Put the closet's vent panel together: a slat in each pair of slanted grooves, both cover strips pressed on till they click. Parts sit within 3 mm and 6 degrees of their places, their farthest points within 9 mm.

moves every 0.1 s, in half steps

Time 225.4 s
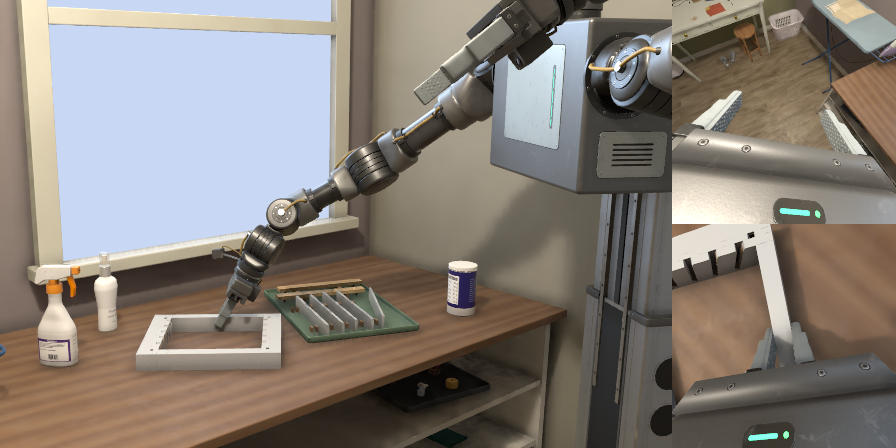C511 R435650687450586497494500600022e524558697 L527503454424561477489523597110e634470445

R517500468500518500500
R523500454500526500500
R532500445500534500500
R534498441500540500500e525536484
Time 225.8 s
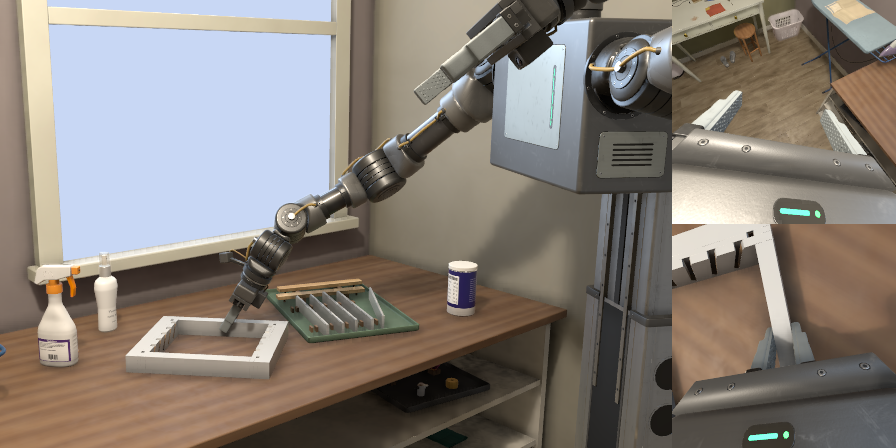C511 R441650677450587506513500599022e528562698 L527503454424561477489523597110e634470445

R536498444500540500500
R539498452498540501500
R541498461500540500500
R540498466500540500500
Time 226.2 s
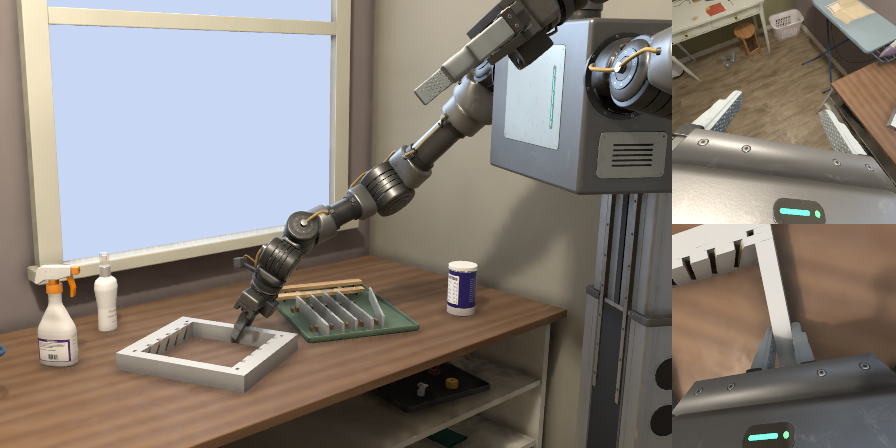C511 R449650667454587520539500592022e533569694 L527503454424561477489523597110e634470445

R541498471500540500500
R543498474498542501500
R543498481500542500500
R543498484500542500500
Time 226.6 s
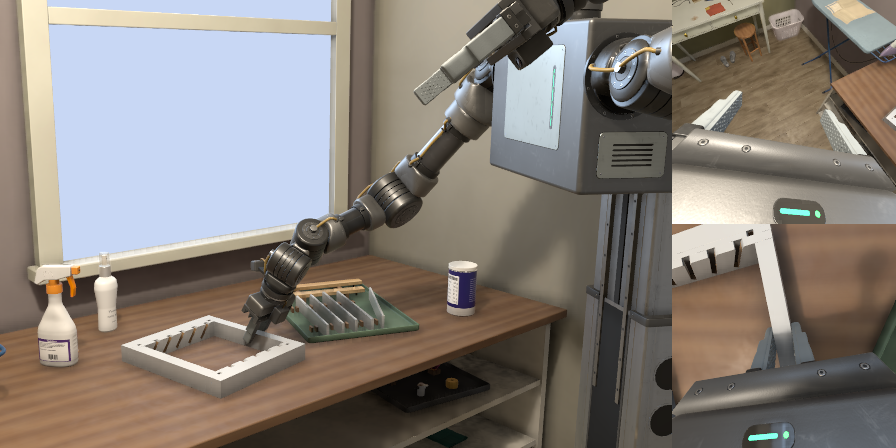C511 R458650662461587532563500578022e536575688 L527503454424561477489523597110e634470445

R541498492500542500500
R542498500500542500500
R542500507500542500500
R541500512501542502500
